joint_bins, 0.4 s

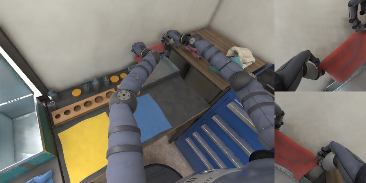R joints 80 30 -70 44 88 -26 -16, 846 -256 175, 49 17 -85, 81 27 52, 0, tips 17 41 123, 24 54 125, 6 53 125, -10 43 56, -21 42 51. L joints 86 -9 -94 38 24 -52 79, 809 -58 148, 51 4 -86, -85 -6 -52, 0, tips 15 -34 125, 23 -48 125, 7 -50 126, -10 -43 56, -22 -42 51. Torso joints 617. Base. Camera 170 213 665, 55 -26 -80, -33 -94 8

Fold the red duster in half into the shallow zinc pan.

119 119 139 112 141 133 101 0 128 126 129 128 129 129 128 128 128 128 128 128 128 128 128 119 121 126 109 121 140 131 0 128 128 128 128 128 128 128 128 128 128 128 128 128 128 128 128 128 128 128
